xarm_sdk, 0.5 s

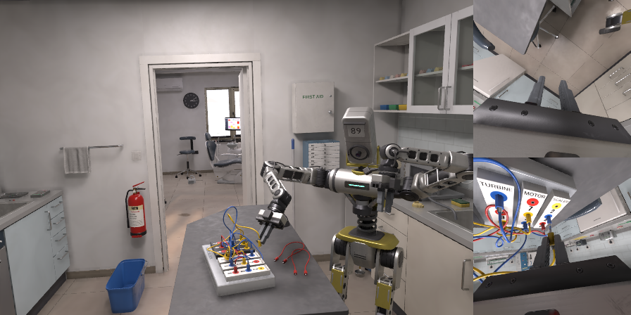R 663 -159 161, 77 2 -64, -2 100 1, 11. L 417 221 289, 24 0 -97, -88 42 -22, 29. Base. Camera 1658 598 679, -75 -65 -15, -65 76 -4
right.set_servo_cartesian([662.7, -159.2, 161.4, 179.2, 50.0, -179.7])
right.set_gripper_position(87)
left.set_servo_cartesian([417.4, 220.8, 289.4, -167.1, 5.8, -114.2])
left.set_gripper_position(223)
base.move(0.0, 0.0, 0.0)

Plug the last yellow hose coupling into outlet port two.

right.set_servo_cartesian([689.3, -134.0, 113.5, 179.5, 55.1, -179.4])
right.set_gripper_position(0)
left.set_servo_cartesian([417.5, 220.7, 289.3, -167.1, 5.7, -114.2])
